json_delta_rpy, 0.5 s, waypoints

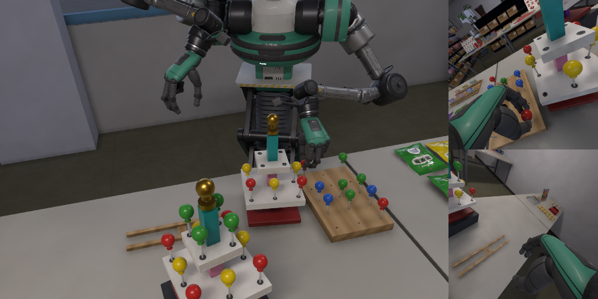R 506 -189 323, 6 6 -100, 70 -71 0, 45, tips 15 17 125, 23 77 125, 7 77 125, -10 41 66, -22 39 59. L 404 138 91, 8 -12 -99, -86 -50 -1, 19, tips 14 -28 124, 24 -62 126, 6 -62 125, -10 -40 64, -21 -39 58. Base. Camera 1322 111 754, -80 -20 -56, -21 98 -6

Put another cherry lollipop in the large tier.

{"right": {"position": {"x": 0.3, "y": 0.6, "z": -0.1}, "rotation": {"roll": -0.1, "pitch": 0.0, "yaw": -0.3}, "thumb": {"thumb_x": -0.1, "thumb_y": -1.1, "thumb_z": -0.3}, "index": {"index_x": 0.3, "index_y": -0.4, "index_z": 0.2}, "middle": {"middle_x": 0.0, "middle_y": 0.1, "middle_z": 0.0}, "ring": {"ring_x": -0.1, "ring_y": -0.1, "ring_z": -0.1}, "little": {"little_x": 0.5, "little_y": 0.0, "little_z": -0.3}}, "left": {"position": {"x": 8.0, "y": -9.6, "z": 71.2}, "rotation": {"roll": 0.4, "pitch": -0.8, "yaw": 0.0}, "grip": 0.04, "thumb": {"thumb_x": 1.6, "thumb_y": -11.4, "thumb_z": -3.0}, "index": {"index_x": -1.2, "index_y": 7.4, "index_z": -2.1}, "middle": {"middle_x": -0.4, "middle_y": 3.1, "middle_z": -1.3}, "ring": {"ring_x": 0.1, "ring_y": 0.1, "ring_z": -4.3}, "little": {"little_x": 0.4, "little_y": -0.6, "little_z": -4.1}}, "base": {"forward": 0.1, "left": -0.4, "turn_left": 0.0}}
